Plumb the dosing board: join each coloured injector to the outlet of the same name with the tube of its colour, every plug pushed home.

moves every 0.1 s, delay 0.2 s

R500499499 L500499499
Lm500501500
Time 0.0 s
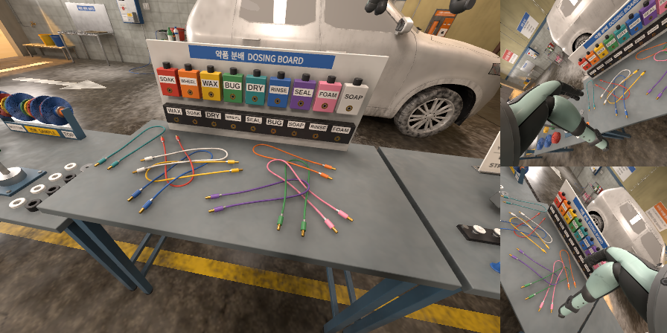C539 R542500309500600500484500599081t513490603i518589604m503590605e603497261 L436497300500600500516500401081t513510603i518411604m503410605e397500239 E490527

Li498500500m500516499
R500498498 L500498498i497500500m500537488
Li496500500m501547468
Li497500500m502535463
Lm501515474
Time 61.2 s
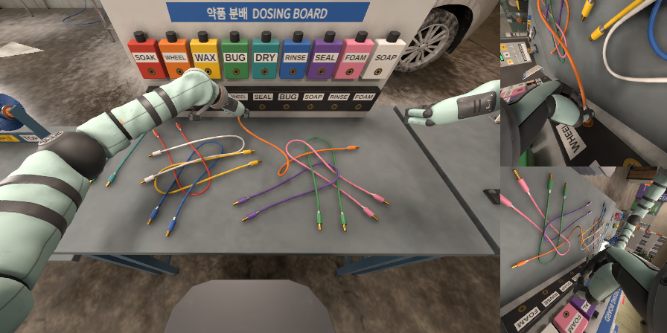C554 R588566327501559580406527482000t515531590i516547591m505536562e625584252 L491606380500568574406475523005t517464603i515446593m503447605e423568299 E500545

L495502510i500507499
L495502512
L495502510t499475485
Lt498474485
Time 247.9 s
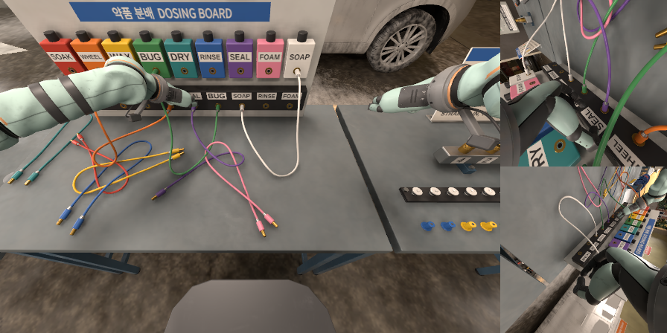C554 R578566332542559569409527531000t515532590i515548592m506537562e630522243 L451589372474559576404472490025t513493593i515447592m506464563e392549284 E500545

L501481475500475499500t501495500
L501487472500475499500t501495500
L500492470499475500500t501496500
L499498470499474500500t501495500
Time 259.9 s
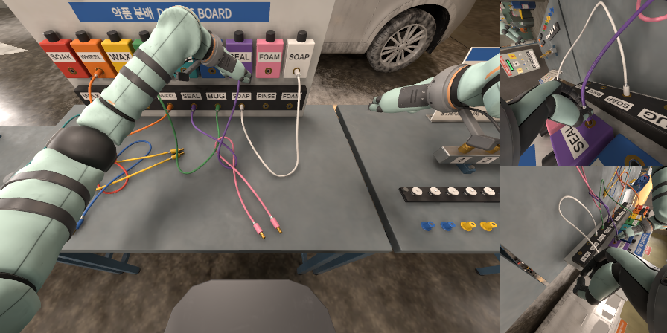C554 R578566332542560569409527531000t515532590i515548592m506537562e629522243 L494574379507561579408474528004t517461601i515444594m503446607e428566301 E500545

L497500508
L497501509t501473482
L496501508t500473481
L496502509t498473481
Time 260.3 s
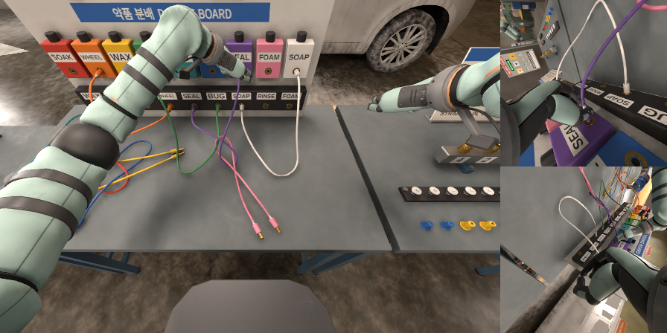C554 R578566333542559569409527531000t515532590i515548592m506537562e629522244 L494574382507561579408474529004t518461601i515443593m503446607e430565302 E500545

L495502511
L494503513t496473481i500507499
L494503514t495473481
hold
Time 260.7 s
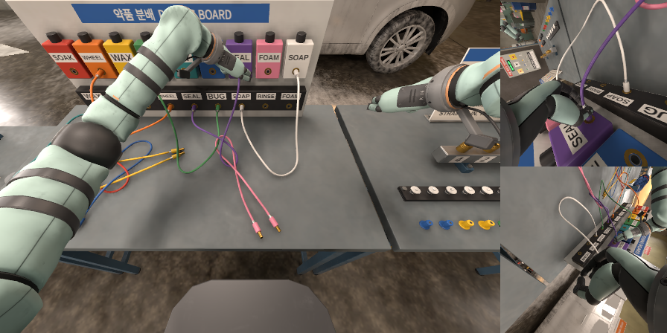C553 R578566333542559569409527531000t515532590i515548592m506537562e629522245 L493574384507561579408474529004t518460601i515442593m503445607e431565303 E500545

hold
hold
L497501505
L497500501
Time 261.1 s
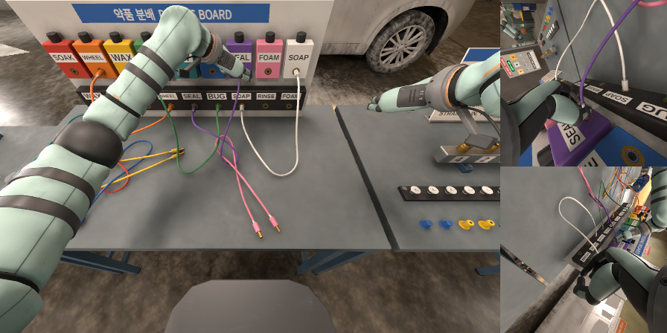C553 R578566333542559569409527531000t515532590i515548592m506537562e629522246 L493574385508561579408474529004t517458600i515440592m502443607e432565303 E500545

L498499498
L498499496
L498498496
L498498496t501475482
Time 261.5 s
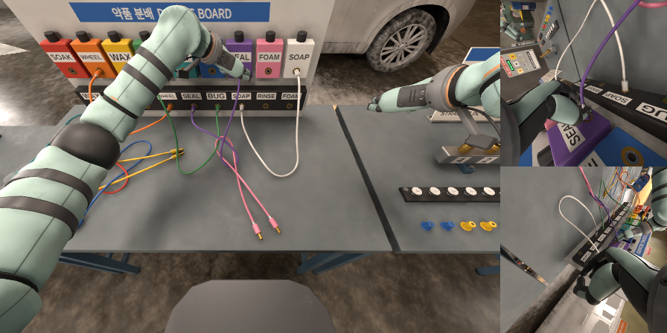C554 R578566333542560569409527531000t515532590i515548592m506537562e629522244 L493574383507561579408474529004t516458600i514440593m502443607e430565302 E500545

Li501509498
Li501508499
Lt498490494i500501500m500501500
Lt497520502
Lt499522502i500501500m500501500
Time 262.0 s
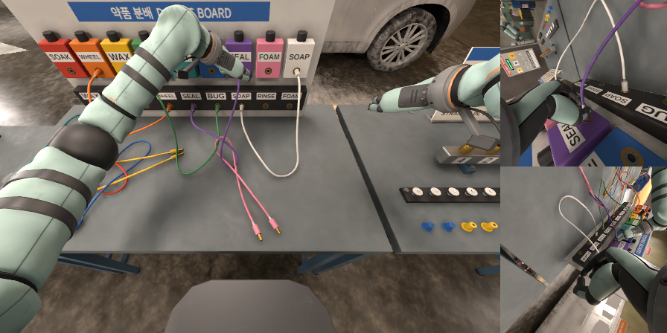C554 R578566332542560569409527531000t515532590i515548592m506537562e629522242 L493574382507561579408474528005t516458600i514440594m502443608e429565300 E500545

Lt502524501
Lt501515500
Lt499506500
Lt499500501
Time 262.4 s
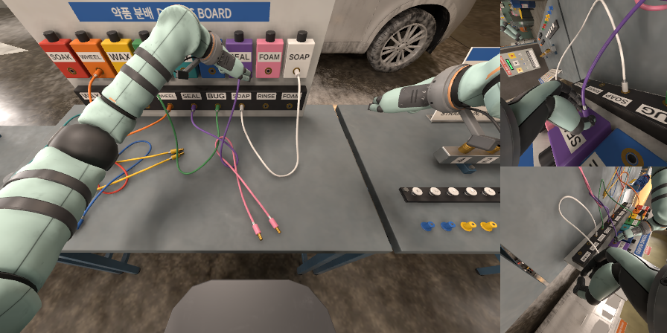C554 R578566332542560569409527531000t515532590i515548592m506537562e629522243 L493574381506561579408474528022t514475602i513439594m501441608e429565301 E500545

Lt499498501
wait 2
L499488493t499512499i501504497m503521478
L499476484t499515495m504522454
L498471469500499500500t499513495
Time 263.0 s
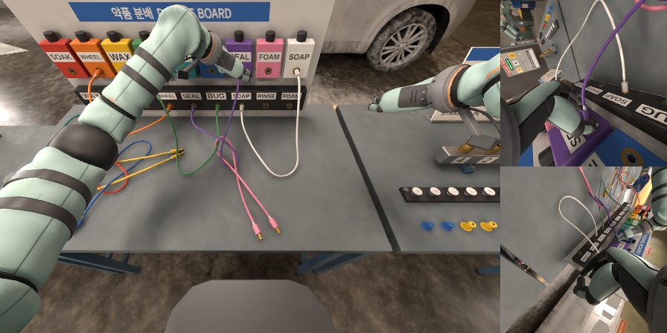C554 R578566332542560569409527531000t515532590i515548592m506537562e629522243 L493574382506561579408474528029t514482603i513439594m501441608e429565301 E500545

L496473457t499505494
L485481454500499499500t500498493
L472490456500498499500t500495493
L461496463t500495495
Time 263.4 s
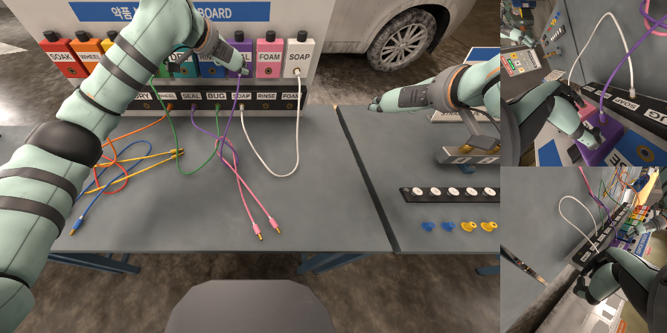C554 R578566332542560569409527531000t515532590i515548592m506537562e629522243 L492564369505561579407473527030t513496598i514443591m505464564e422563299 E500545

L453500470500499500500t500496497e459507476
L449502474t500495499
L449502476500499500500
L449502477t500495500
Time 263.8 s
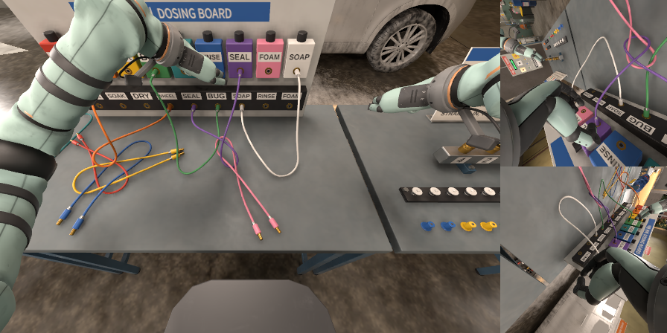C554 R578566332542560569409527531000t515532590i515548592m506537562e629522243 L479561355504560580407474524025t513491591i514443591m505463562e403565291 E500545

L449503477499499500500t501495500
L449502477499498500500t501495499e468502460
L449502477500498501500t501495499e471503457
L448503477t501495500e474501455
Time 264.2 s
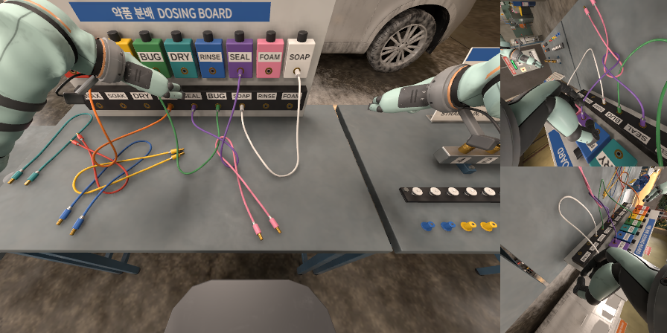C554 R578566332542560569409527531000t515532590i515548592m506537562e630522243 L454563344503560580406474523018t513484591i514443591m505463562e386566275 E500545

L449503478500498500500t500496500e478501455
L453502479t500496500e484503459
L457501481t500497500e489504465
L465501484500499501500t500497500e493505473
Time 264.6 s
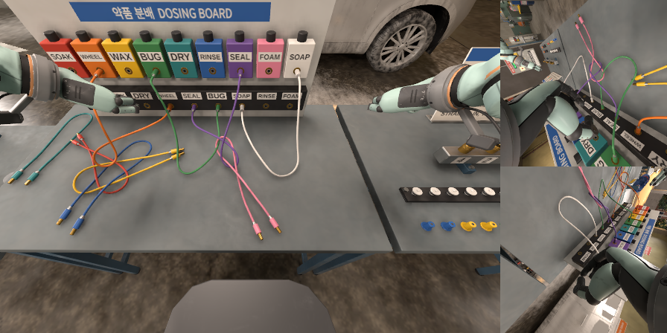C554 R578566332542560569409527531000t515532590i515548592m506537562e630522243 L432565334501560580406474520013t515478590i514443591m505463562e374567255 E500545

L475501488t500497500
L486500494
Lt500498500
Lt500498500
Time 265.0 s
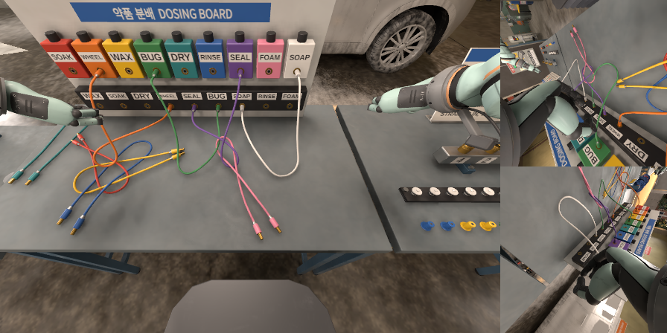C554 R578566333542559569409528531000t515532590i515548592m506537562e630522244 L418566328500559581405474519010t514475590i514443591m505463562e371569243 E500545

Lt500498500
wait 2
L501498499t500499500
Lt500499500
Lt500499500
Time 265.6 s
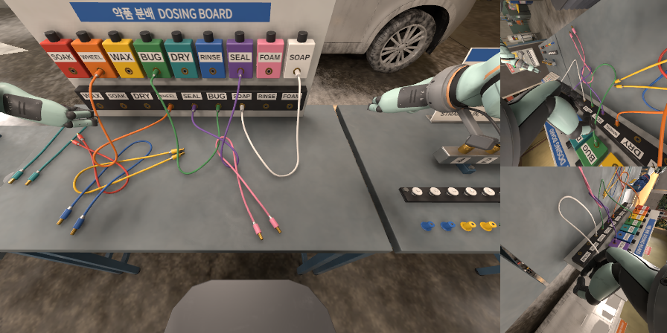C554 R578566333542559569409528531000t515532590i515548592m506537562e630522244 L416566327499560580405473519006t515472590i514443591m505463562e370569242 E500545

Lt501498498i501506498m500500499
Lt500502500i500502500m500500499
Lt500499501i500504501m500500501
Lt499499501i500503501m500500501
Lt500498500i501505500 B500506500
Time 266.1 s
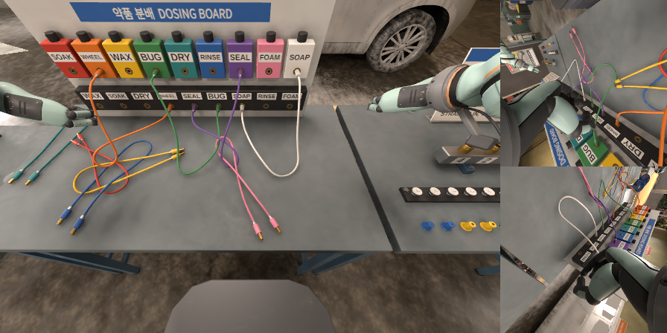C554 R578566333542559569409528531000t515532590i515548592m506537562e630522244 L416566327499560580405473519003t515470590i515446591m505463562e370569242 E500545

Lt500499499i500503499 B500520500
Lt501489494i502511494m500500498 B500535500
Lt500499500i500502500m500499500 B500546500
Lt501495498i501506498m500500499 B500550500
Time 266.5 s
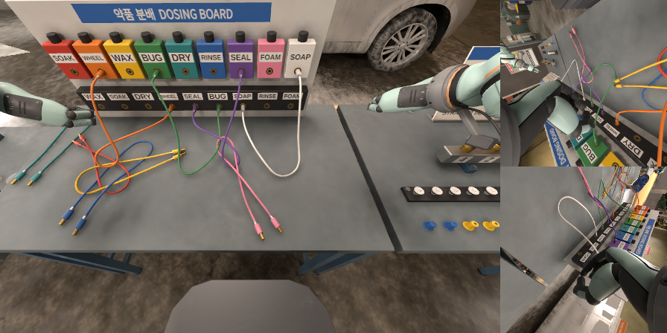C554 R577567333541560569409527531000t515532590i515548592m506537562e626522244 L415566327499560580406473519001t515470591i515450592m505464563e367569242 E500545

Lt499504503i499497503 B500547500
Lt500503502m500500501 B500537500
B500522500
hold
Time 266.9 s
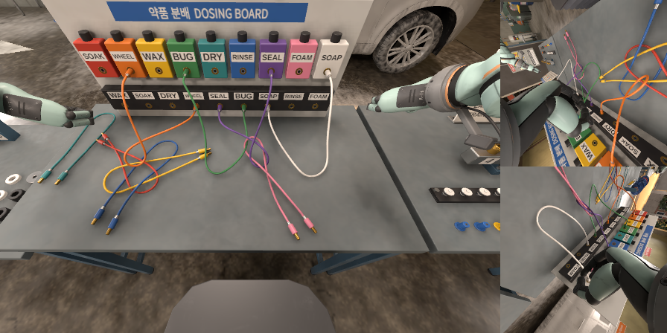C554 R578566333542559569409528531000t515532590i515548592m506537562e629522244 L416567327499560580405474519000t515465589i516455590m505463561e369569242 E500545

hold
hold
hold
hold
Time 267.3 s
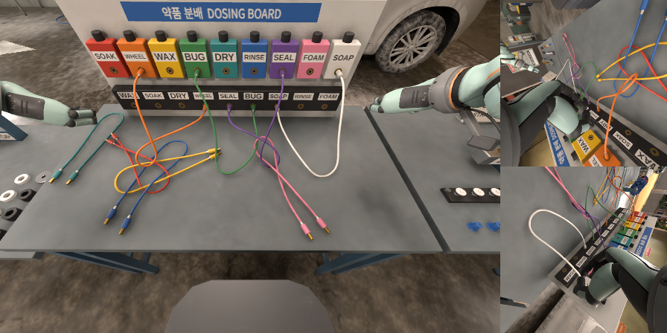C554 R579566333542560569409527531000t515532590i515548592m506537562e630522243 L417566327499559580406473519000t515469591i515452592m505463563e371569242 E500545

hold
hold
hold
hold
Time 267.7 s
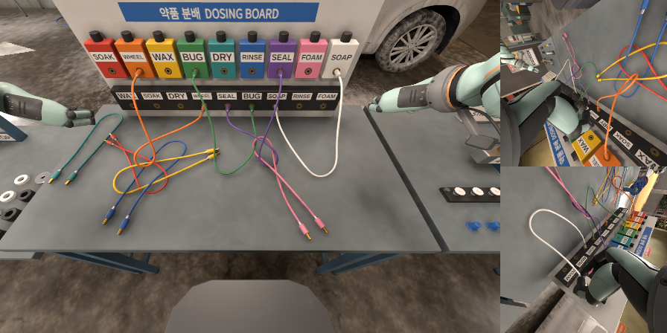C554 R578566333542559569409528531000t515532590i515548592m506537562e630522244 L416566327499560580405473519000t515469591i515452592m505463563e371569242 E500545

hold
Rt499485511m499496504
Rm499500508
Rt499487509m499503511
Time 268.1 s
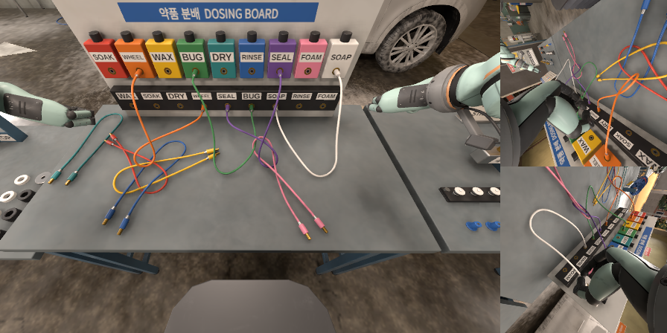C554 R578566333542560569409527531000t515532590i515548592m506537562e630522244 L416566327499560580406473519000t515469591i515452592m505463563e370569242 E500545

Rt499492504m500504511
Rt499494503m500502509
Rm500501507
Rt499497501m499500507
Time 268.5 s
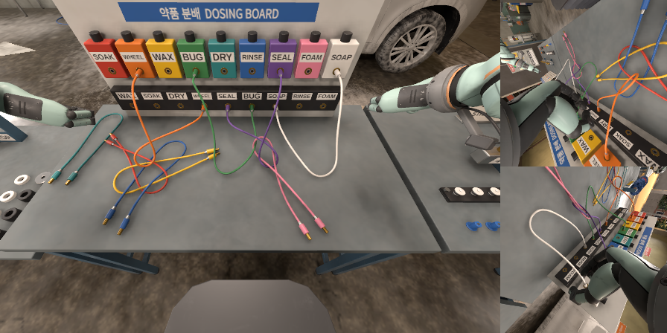C554 R578566333542559569409528531013t514517602i515548592m505537572e630522244 L416566327499560580405473519000t515469591i515452592m505463563e371569242 E500545

Rm499501507
Rm500501507
Rm500501507
Rm500502507
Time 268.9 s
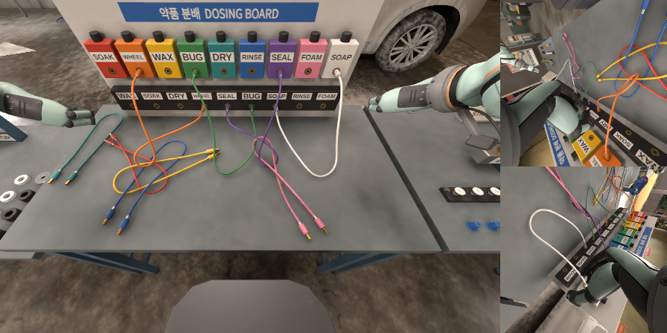C554 R578566333542559569409528531019t512511604i516548592m504538583e630522244 L416566327499560580405473519000t515469591i515452592m505463563e370569242 E500545

Rm500503507
Rm500503507
Rm500504507
R501499498m500504506
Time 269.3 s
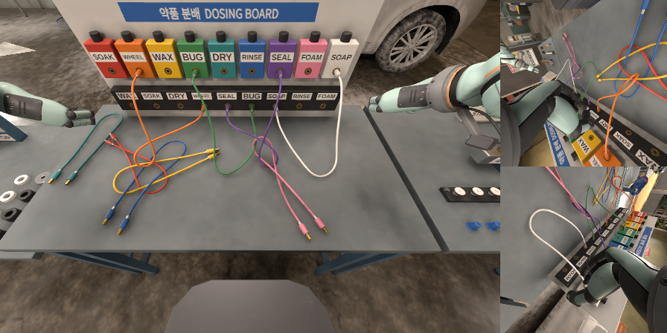C554 R578566333542559569409528531020t512511604i515548592m504540592e630522244 L416566327499560580405473519000t515469591i515452592m505463563e370569242 E500545

Rm500505506
Rm500505506
R501498499m500504505
hold
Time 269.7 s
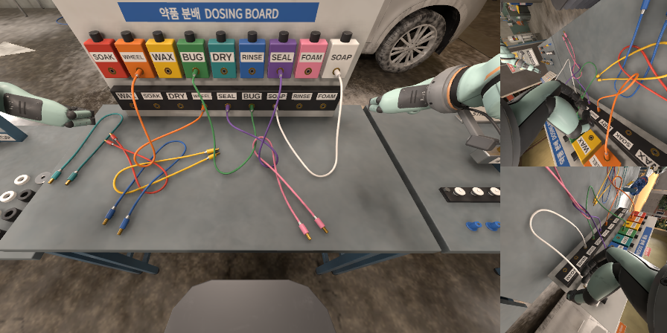C554 R578566332542559569409528531023t512511604i515548592m504545600e630522243 L416566327499560580405473519000t515469591i515452592m505463563e370569242 E500545

Rm500501501
R497502499500502500500
R492507500500506500500
R488511502500512500500
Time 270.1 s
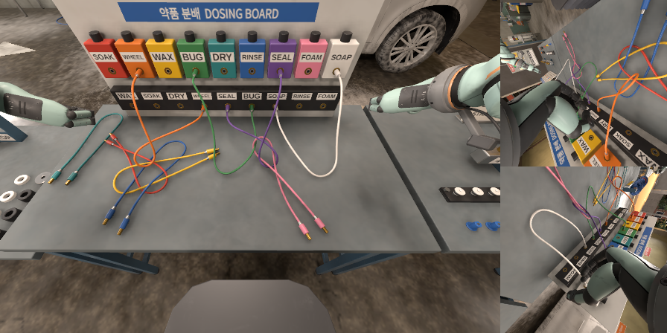C554 R578566332542560569409528531025t512511604i515548592m504549605e630522243 L416566327499560580405473519000t515469591i515452592m505463563e370569242 E500545

R485512506500519500500
R481513505500523500500
R479514500500525500500
R479514493500525500500
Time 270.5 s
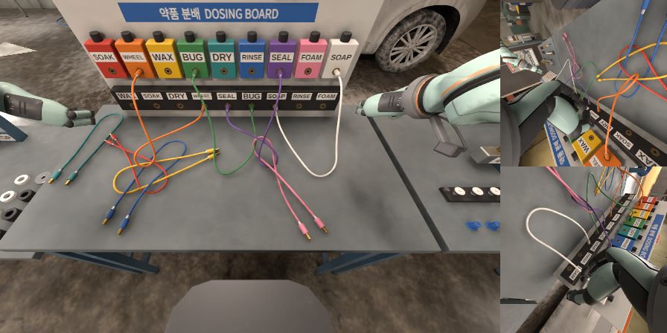C554 R574571334554560560416528547025t512511604i515548592m503549605e626520254 L416566327499560580406473519000t515469591i515452592m505463563e370569242 E500545

R479515487501525501500e460487542
R480516481501524501500
R482515475500524500500
R485515471500525500500
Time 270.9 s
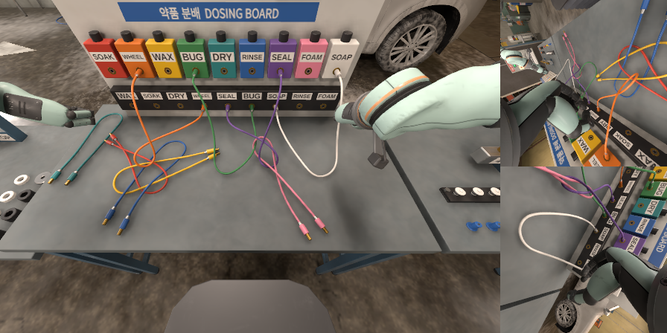C554 R565578331572560536439528575025t512511604i515548592m503549605e611515273 L416566327499560580405473519000t515469591i515452592m505463563e370569242 E500545

R487515468500525500500
R489514469500525500500
R489513473500525501500
R488514479500525501500
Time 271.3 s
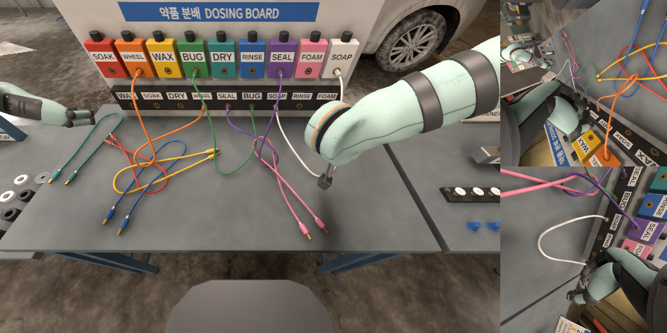C554 R559584320580559512466527590025t512511604i515548592m503549605e590509286 L416566327499560580405473519000t515469591i515452592m505463563e371569242 E500545

R487515484500525500500
R487515486500525501500
R488515487500524501500
R489516487500524501500
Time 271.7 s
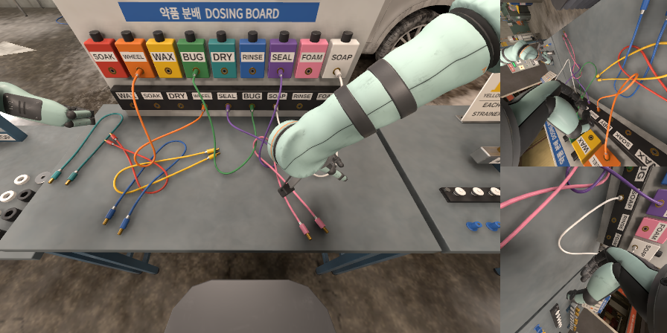C554 R554591309579559482502527596025t512511604i515548592m503549605e569506291 L416566327499560580405473519000t515469591i515452592m505463563e371569242 E500545

R490517486500525500500
R492518486500524500500e483516508
R495519487500524501500
R498520488500522501500
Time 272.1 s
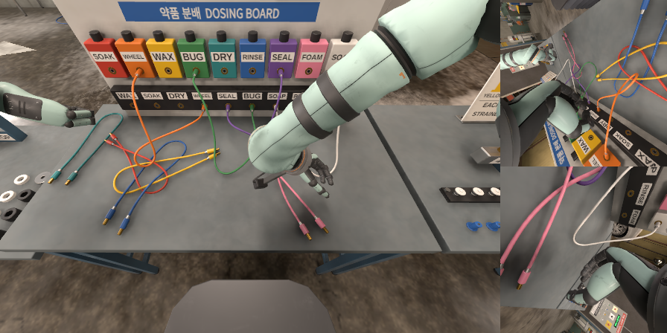C554 R548599302566559454537527589025t512511604i515548592m503549605e556509293 L416566327499560580405473519000t515469591i515452592m505463563e371569242 E500545

R501519490500519500500
R503517491500513500500
R504516492500506501500
R504511495500502501500
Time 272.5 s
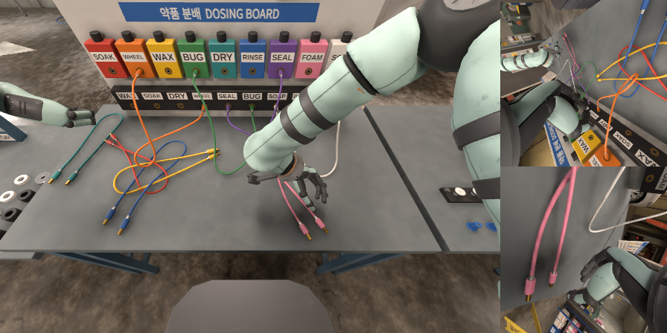C554 R545609296545559433568527568025t512511604i515548592m503549605e553517296 L416566327499560580405473519000t515469591i515452592m505463563e371569242 E500545

R502504497
hold
hold
hold
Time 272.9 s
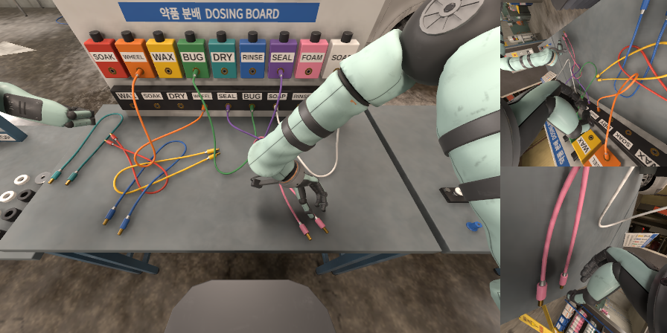C554 R545614294540559430572527564025t512511604i515548592m503549605e553520298 L416566327499560580405473519000t515469591i515452592m505463563e371569242 E500545

hold
R502499499
hold
R502499500
hold
R501499499
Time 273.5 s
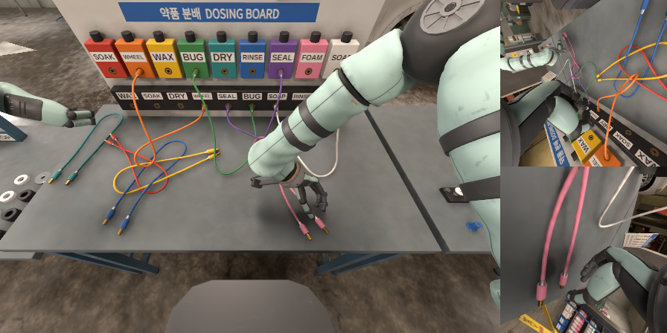C554 R545614294540559430572527564025t512511604i515548592m503549605e553520298 L416566327499560580405473519000t515469591i515452592m505463563e371569242 E500545

hold
R501499499501500500500
R502502497502500501500
R502506496503499502500
R503509494504498503500
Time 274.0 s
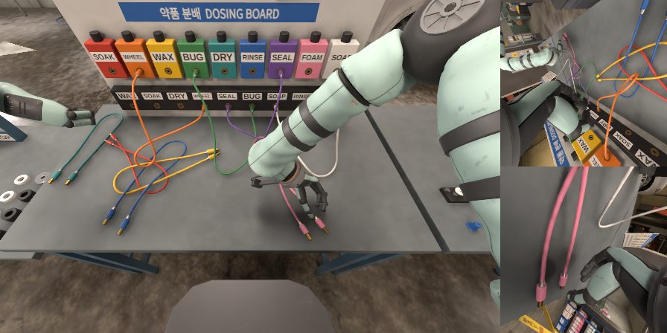C554 R546614294540559430572527564025t512511604i515548592m503549605e553520298 L416566327499560580405473519000t515469591i515452592m505463563e371569242 E500545

R504511493505498503500
R504511493504499502500e504507503
R503509495503500502500e504508503
R503507496e501506502
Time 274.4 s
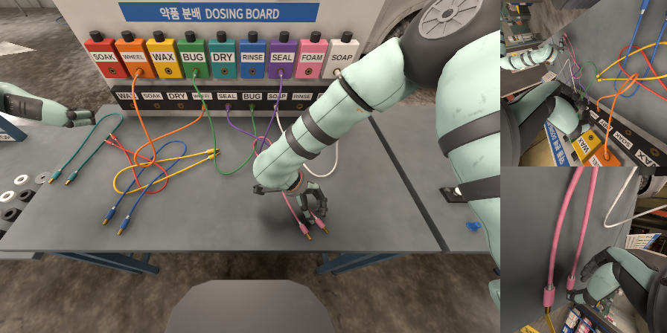C554 R547619292539565435569525568025t512511604i515548592m503549605e554522299 L416566327499560580405473519000t515469591i515452592m505463563e371569242 E500545

R503504497e501506502
R502501498
hold
hold
